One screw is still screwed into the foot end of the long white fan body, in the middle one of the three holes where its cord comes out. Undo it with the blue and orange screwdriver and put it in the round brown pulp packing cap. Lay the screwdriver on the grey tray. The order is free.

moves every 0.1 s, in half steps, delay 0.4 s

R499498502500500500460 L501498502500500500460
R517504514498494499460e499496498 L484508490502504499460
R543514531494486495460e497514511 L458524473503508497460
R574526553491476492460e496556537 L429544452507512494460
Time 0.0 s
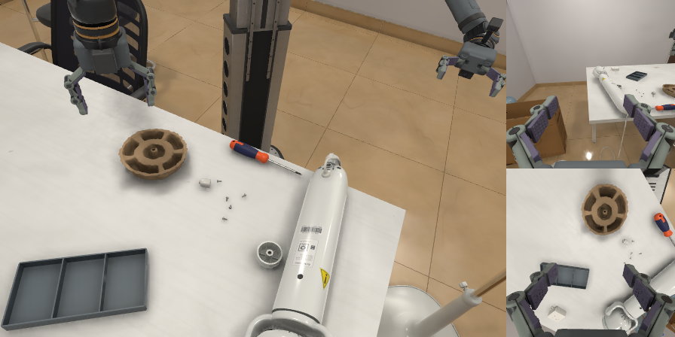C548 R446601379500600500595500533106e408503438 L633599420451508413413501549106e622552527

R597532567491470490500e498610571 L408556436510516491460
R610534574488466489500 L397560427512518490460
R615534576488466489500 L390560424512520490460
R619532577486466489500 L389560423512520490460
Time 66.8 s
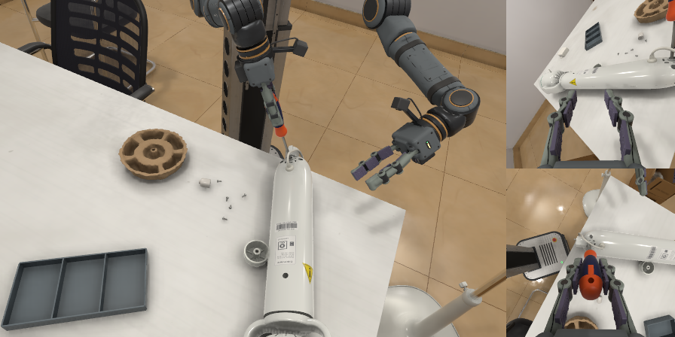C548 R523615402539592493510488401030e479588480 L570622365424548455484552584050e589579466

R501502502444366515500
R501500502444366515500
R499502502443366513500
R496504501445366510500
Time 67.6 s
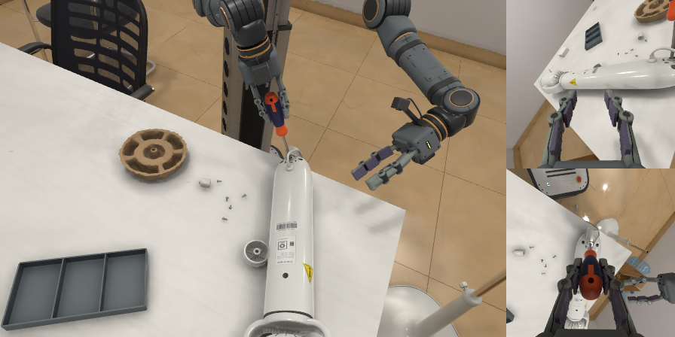C548 R523615402539592493591463520030e480587481 L570622365424548455484552584050e589579466

R499502502443366513500
R496502501445366510500
R496504501445366510500
R499502502445366512500
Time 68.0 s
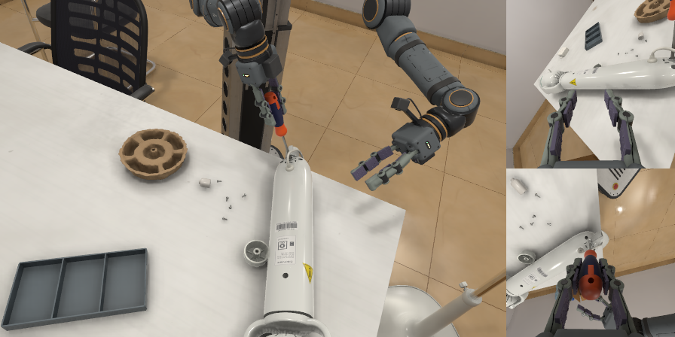C548 R523616402539592493550485585030e478588481 L570622365424548455484552584050e589579466

R499502504443366513500
R499502504443366513500
R498502501445366512500
R496502501445366512500
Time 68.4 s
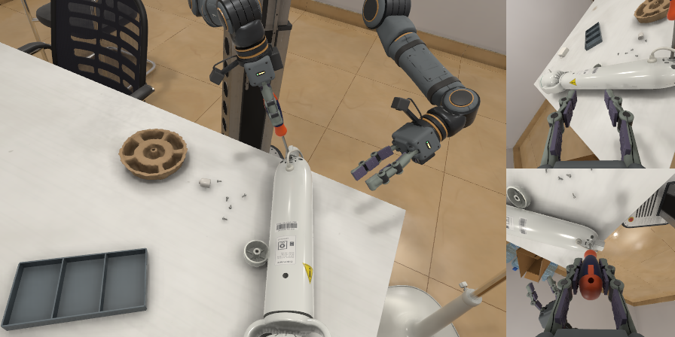C548 R522616402539592493478517596030e477588480 L570622365424548455484552584050e589579466

R496502501445366512500
R498502501455388511500
R499502502471428509500
hold
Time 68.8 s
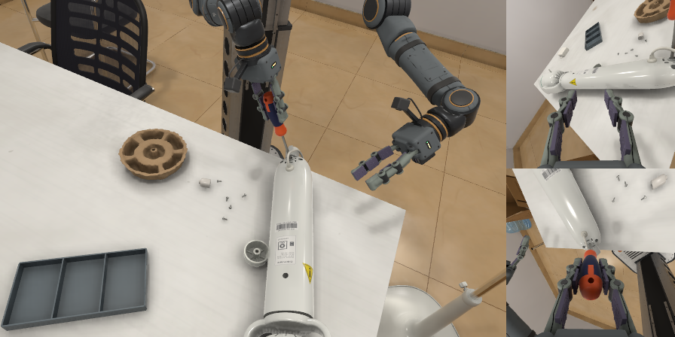C548 R522616402539592492420538546030e478587481 L570622365424548455484552584050e589579466

hold
hold
hold
R501498502
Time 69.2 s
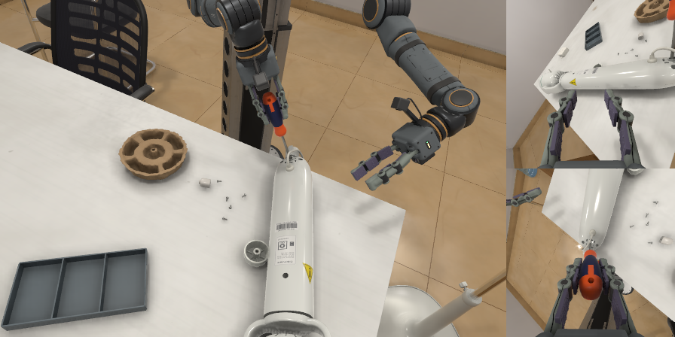C548 R522616402540592492409538486030e477588480 L570622365424548455484552584050e589579466

R502492499
R494474502
R484456503
R476440505
R475440507
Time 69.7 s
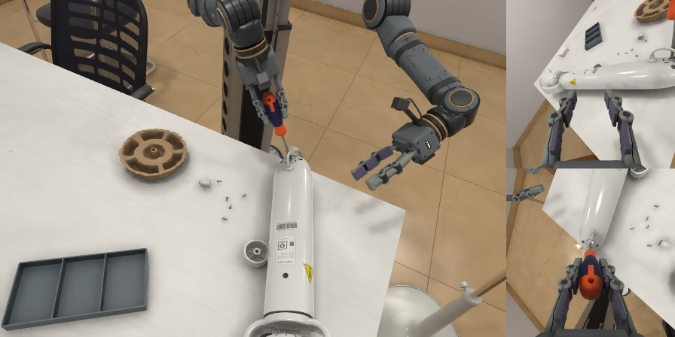C548 R522616402540592492409538483030e477588480 L570622365424548455484552584050e589579466

R481456506
R491476505
hold
hold
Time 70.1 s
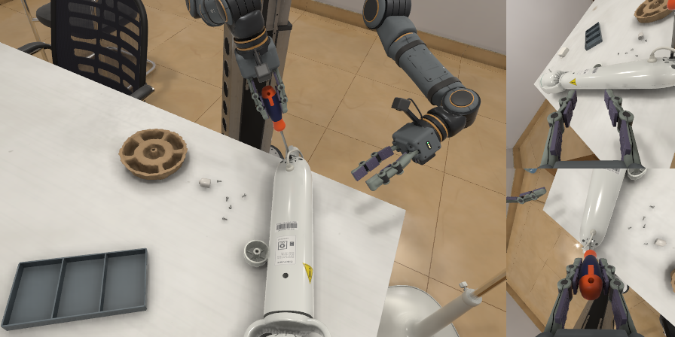C548 R521610402538592493408537484030e475588478 L570622365424548456484552584050e589579466

hold
hold
R487478504
R479458506
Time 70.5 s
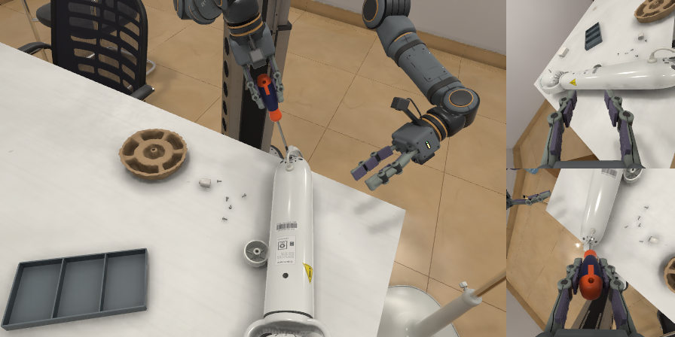C548 R518605402538592493408537484030e470588474 L570622365424548456484552584050e589579466

R479448506505508494500
R492452507511518488500
R511464503518528482500
R533476498521534479500
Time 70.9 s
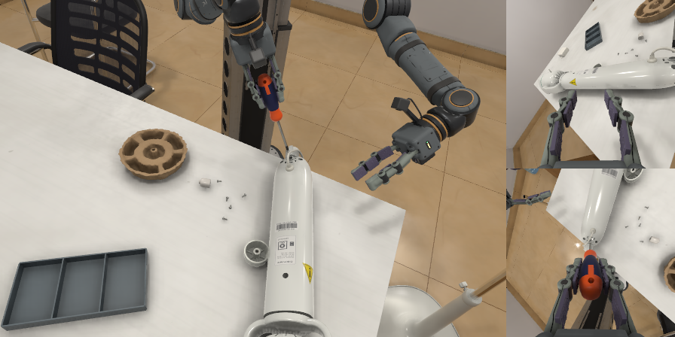C548 R518605402538592493408537484030e469588474 L570622365424548455484552584050e589579466

R552498480522536477500
R570520460522536477500 L501498504502500499500
R578546441520534477500 L498494509512506498500
R585562427519534480500 L496490516526510496500
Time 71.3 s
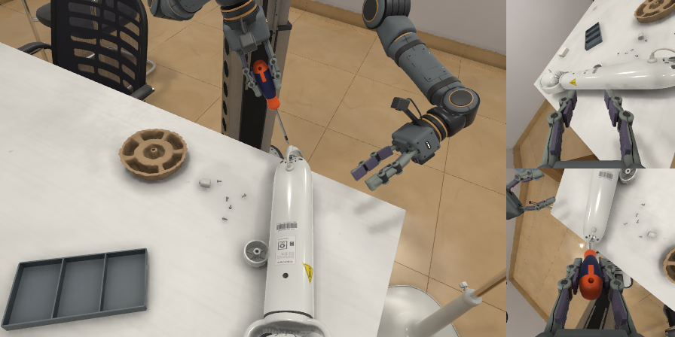C548 R516597403542591494409541493030e455586466 L570622365424548456484552584050e589579466

R580576418517532480500 L494486521538516493500
R578578412516530483500 L491484526543518491500
R576578412514530483500 L489482526545520491500
R575570415514530483500 L488482529548520492500
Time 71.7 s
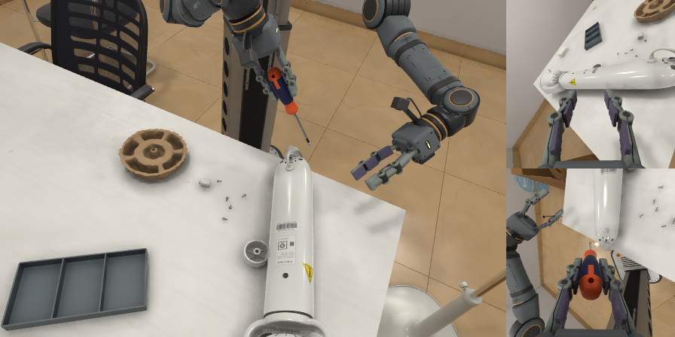C548 R526599398552585496416552516030e466588465 L570622365424549457484551585050e589579466

R559554432514528483500 L481490529546520493500
R544532451512524486500 L475498526544520493500
R522514477507516489500 L461514522530514495500
R510504491 L452524514518508497500
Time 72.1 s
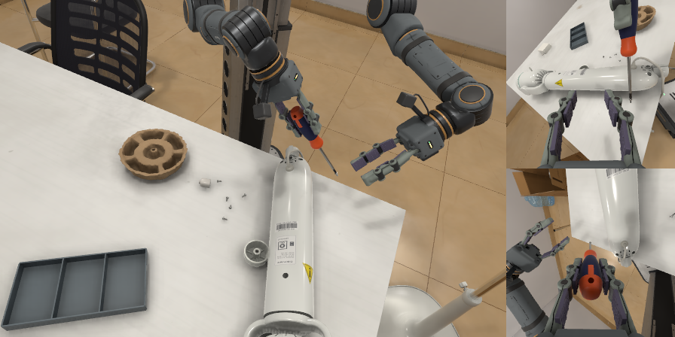C548 R539612383560580495426558536030e479589460 L569620368423559475494532595050e589575460

R502500501499504498500 L464524511
R499498504
L495504504
hold
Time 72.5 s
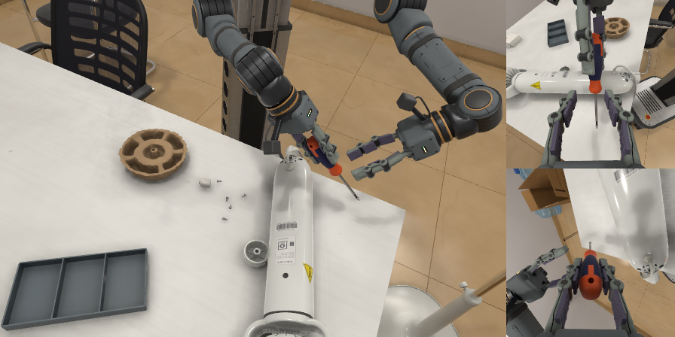C548 R548619374566575493437560550030e484588455 L565620372424565499505508600050e588568451

hold
hold
L484510503
L472520504499500498460
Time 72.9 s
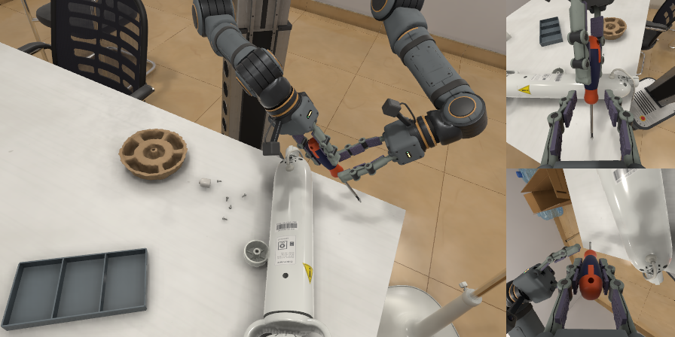C548 R548619374566574492439560551030e484588455 L561623373425566502506505600050e586567450

L472522504500502500460
L482512503500500500460
L495502504500500500460
L499498504500500500463
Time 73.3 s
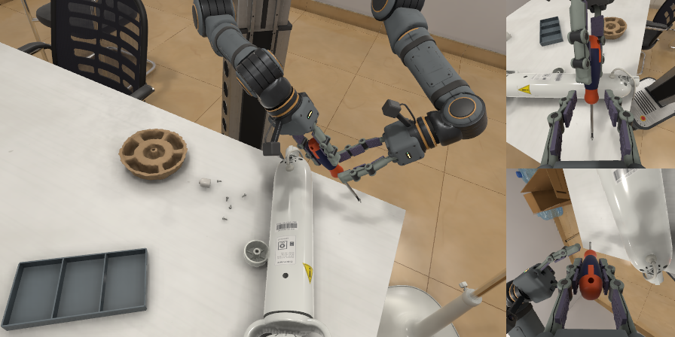C548 R548619374566575492439560551030e484588455 L560624372425566501506505600050e586567449

hold
hold
hold
hold
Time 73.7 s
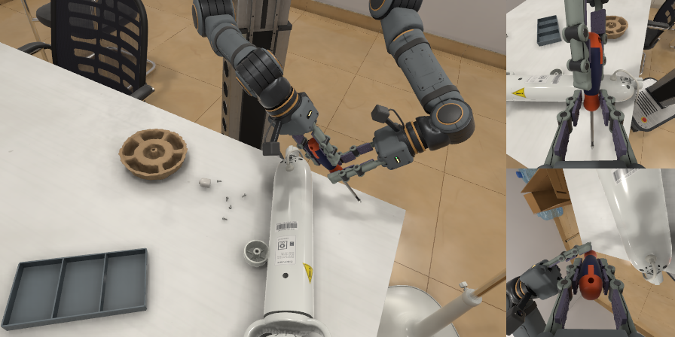C548 R548619373566575491439560551030e484588455 L557627373425566502507505600027e585567449

hold
R501498504500498500516
hold
hold
hold
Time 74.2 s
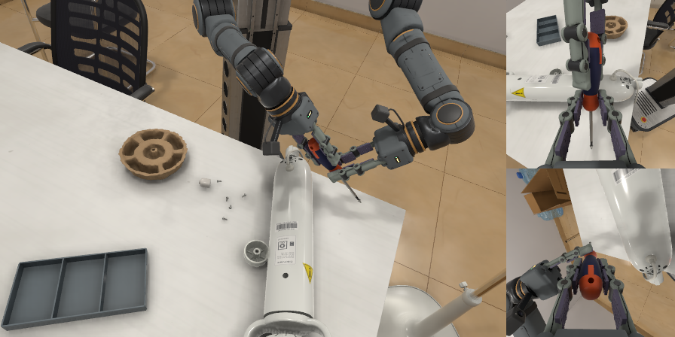C548 R548619374566575491439560551030e484588455 L557627373425566502507505600026e585567449

hold
hold
R489486503
R470464505
R448440509
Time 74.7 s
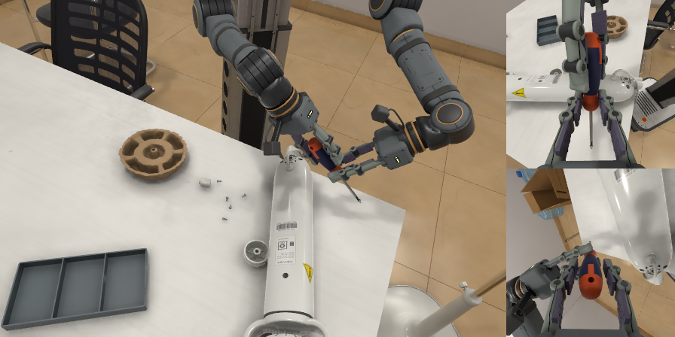C548 R548619374566575492438560551046e484588455 L557627373425566502507505600026e585567449

R434424511
R424416512 L499496502
R422412511
R426416512500500500478 L501496502481514499500
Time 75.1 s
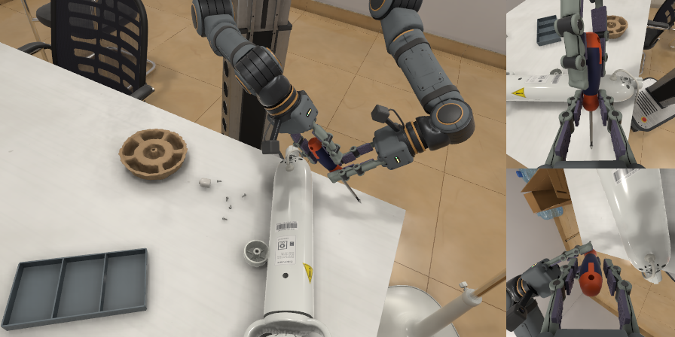C548 R547618374566575492438560551046e483588455 L557627373425566502507505600026e585567449

R436426511 L501496502450542500500
R455444509 L501498504420570503500
R475466507 L499498504403586504500
R491484505 L501498504397590504500
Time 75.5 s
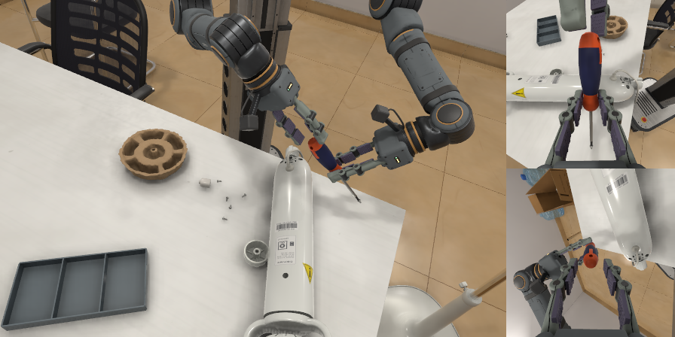C548 R535605375566575491438560551046e469587452 L557627373425566502507505600026e585567449

R499494502 L501496504394592502500
L501496504394592502500
L501496504394592502500
L499498504397592504500
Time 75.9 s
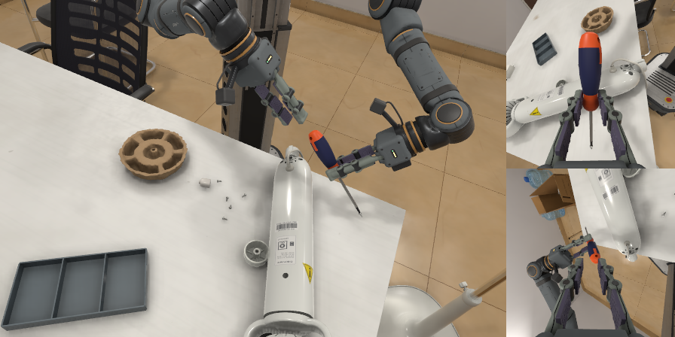C548 R526595376566575491438560551024e454583448 L557627373425566502535538586026e585567449

L501498504397592504500
L501498504396592502500
L501496504394592502500
L501496504394592502500
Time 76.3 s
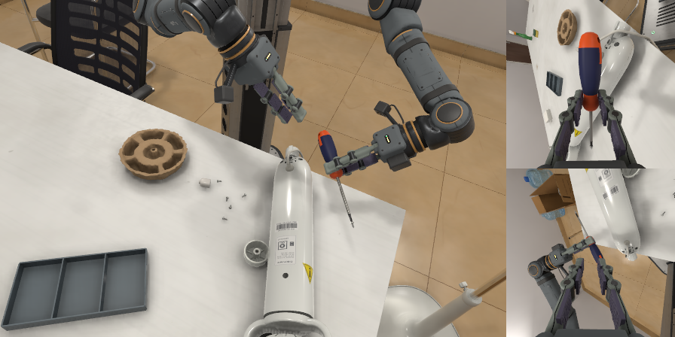C548 R526594376566575491438560551024e453582448 L557627373425566501564573524026e584567449

L499496504395592504500
L501498504395592504500
L501496502394592502500
L501496502413576501500
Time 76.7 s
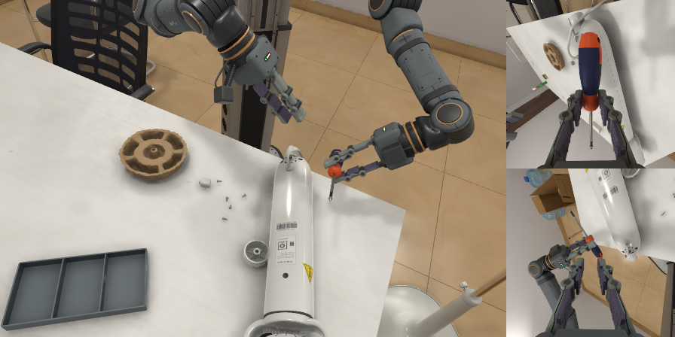C548 R526595376566575491438560551024e453582448 L557627373425566502556565449026e585567449

L501496502444550500500
hold
hold
hold
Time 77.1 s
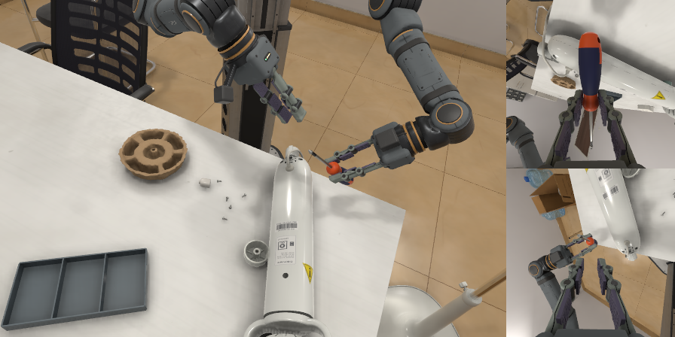C548 R526594376566575491438560551024e453582448 L557627373425566502515519403026e585567449

hold
hold
hold
L502496506
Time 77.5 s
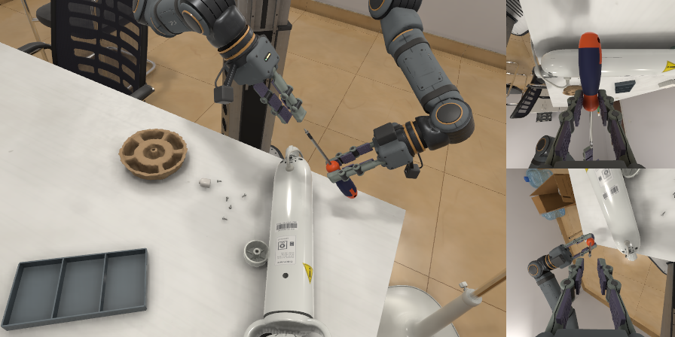C548 R526594376566575491438560551024e453582448 L557627372425566502493495400026e585567449

hold
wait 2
L501498504
hold
hold
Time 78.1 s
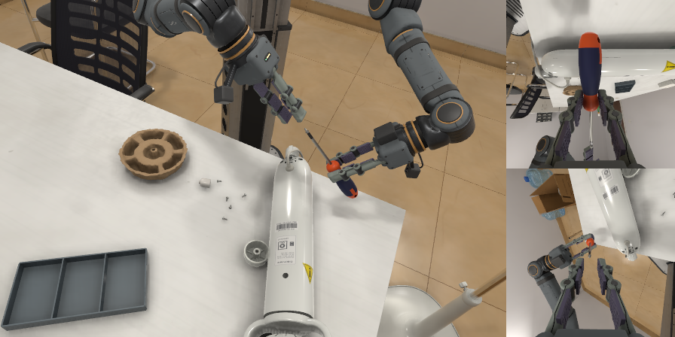C548 R526595376566575491438560551024e453582448 L557627373425566502493495400026e585567449

R521518500501500502500
R539536497
R551546497501500504500
R548542498
R532526501
hold
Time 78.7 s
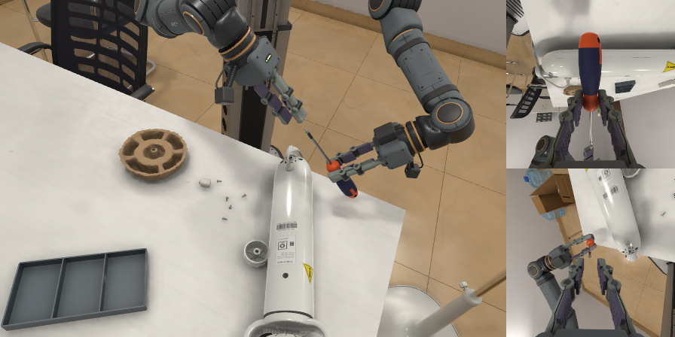C548 R527596376566575491438560551024e454583448 L557627373425566502493495400026e585567449

hold
R499498502500500500476
R499498502
hold
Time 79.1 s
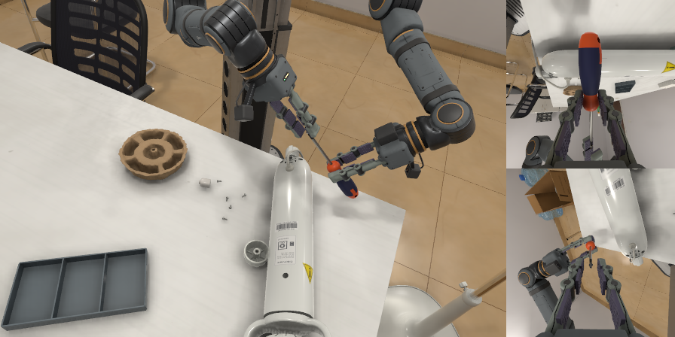C548 R535602375565576492437559551024e468587451 L557627373425566502493495400026e585567449

hold
hold
hold
hold
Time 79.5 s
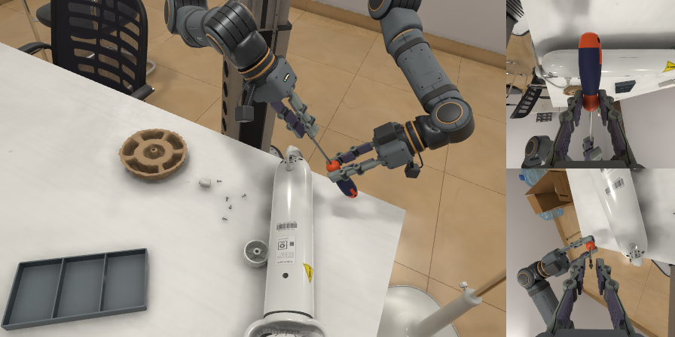C548 R534603375565576492437559551014e469587451 L557627373425566502493495400026e585567449

hold
R489486503
R475478506499502504500
R459484508500510513500
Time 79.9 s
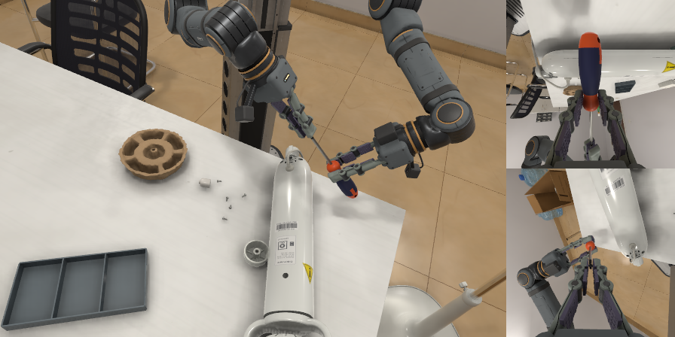C548 R534603375565576492437559551007e469587451 L557627373425566502493495400026e585567449

R447504512501516523500
R430530517502522533500
R415550523501522539500
R399562532499522540500
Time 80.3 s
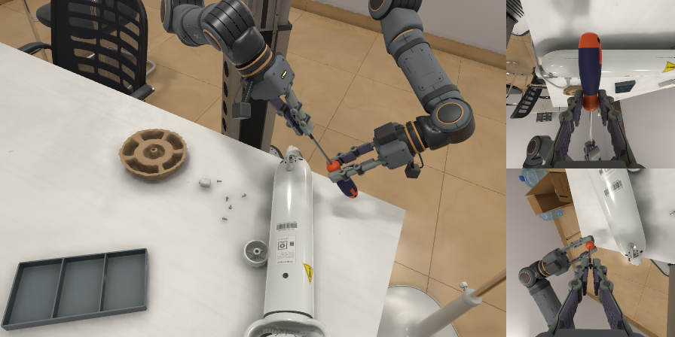C548 R532601376564577492437558551007e467587451 L557627373425566502493495400026e585567449

R388568538497518540500
R380570540497514539500
R379568542496510537500 L499496502504496501500
R379564542496506535500 L501496502525476499500
